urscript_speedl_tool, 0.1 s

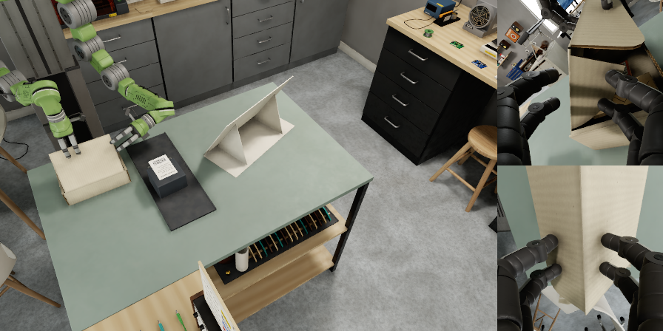R -661 1040 1007, 2 100 -4, 48 -4 -88, 45, tips 19 -31 147, 18 30 147, -18 30 147, -18 -30 146. L -517 1073 1056, -69 16 -71, -44 68 58, 48, tips 18 34 146, 18 -30 146, -18 -31 146, -18 29 146. Base. Camera 2075, 1 75 67, 100 -1 0

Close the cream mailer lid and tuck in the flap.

speedl(in_tool([0.000, 0.000, 0.000, 0.00, 0.00, 0.00]), a=5) # right
rq_move(167) # right
set_thumb([0.000, 0.000, 0.000]) # right
set_index([0.000, 0.000, 0.000]) # right
set_middle([0.000, -0.012, -0.012]) # right
set_ring([0.000, 0.000, 0.000]) # right
speedl(in_tool([-0.046, -0.009, -0.131, 0.00, 0.00, 0.00]), a=5) # left
rq_move(159) # left
set_thumb([0.000, -0.050, 0.003]) # left
set_index([0.000, 0.000, 0.000]) # left
set_middle([0.000, 0.000, 0.000]) # left
set_ring([0.000, 0.000, 0.000]) # left
set_base([0.000, 0.000, 0.00])
